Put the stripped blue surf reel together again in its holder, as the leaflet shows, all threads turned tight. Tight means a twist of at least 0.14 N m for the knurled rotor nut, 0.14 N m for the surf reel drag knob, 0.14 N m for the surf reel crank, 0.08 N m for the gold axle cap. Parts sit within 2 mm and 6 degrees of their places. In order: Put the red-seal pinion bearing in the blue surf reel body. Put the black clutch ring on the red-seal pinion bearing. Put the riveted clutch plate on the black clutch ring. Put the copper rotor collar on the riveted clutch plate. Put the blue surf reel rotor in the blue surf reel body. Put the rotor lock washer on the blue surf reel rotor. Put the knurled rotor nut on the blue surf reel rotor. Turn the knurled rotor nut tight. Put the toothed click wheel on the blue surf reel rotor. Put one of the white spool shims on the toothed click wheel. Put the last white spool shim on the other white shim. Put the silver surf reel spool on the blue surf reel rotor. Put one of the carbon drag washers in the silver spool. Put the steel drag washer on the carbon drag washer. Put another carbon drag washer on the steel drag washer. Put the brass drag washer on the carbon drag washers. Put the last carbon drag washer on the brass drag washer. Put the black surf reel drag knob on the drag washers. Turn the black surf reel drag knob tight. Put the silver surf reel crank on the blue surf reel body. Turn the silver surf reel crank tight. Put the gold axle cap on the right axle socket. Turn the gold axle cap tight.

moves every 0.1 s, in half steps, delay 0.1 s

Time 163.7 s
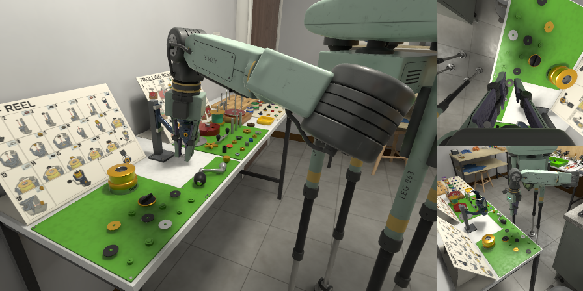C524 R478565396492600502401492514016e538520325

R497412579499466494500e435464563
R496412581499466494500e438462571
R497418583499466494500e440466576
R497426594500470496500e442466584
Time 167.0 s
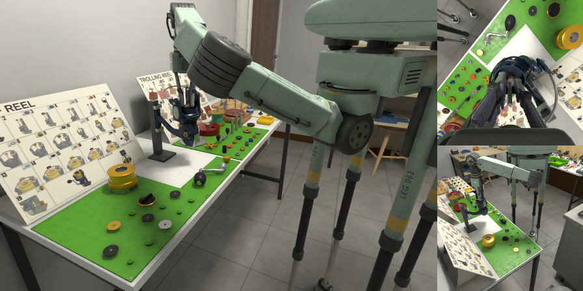C524 R473551454500600500405500468016e499514371

hold
hold
R500498500
R500486500
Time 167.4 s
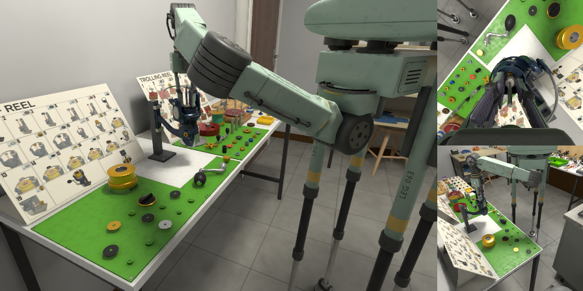C524 R473551454500600500405500468023e499514371

R500466500
R500438500
R499424498500500500540
R493430494500502500540
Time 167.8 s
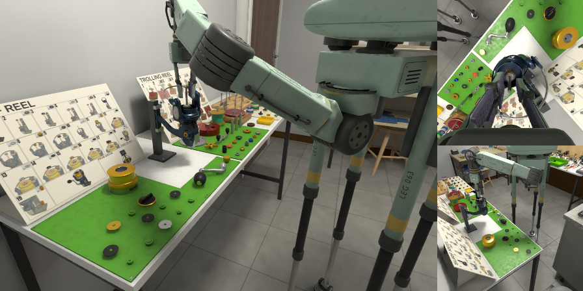C524 R473541454500600500405500468023e501511373

R485448487500506500540
R465474468500512500540
R443492449500520500540
R428508434500528500540
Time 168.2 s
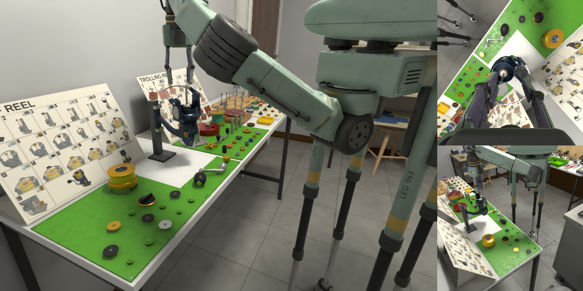C524 R468532449500600500403500474052e502507375

R420524427500534500539
R424548431498536501500
R432570439498536501500
R439588449498536501500e493546466
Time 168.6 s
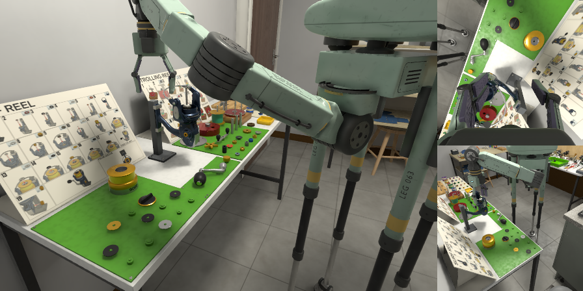C524 R452539435500600500400500499088e500514369

R444594455501534502500e498536468
R447596456501534502500
R449596455501534502500
R449598455500534500500
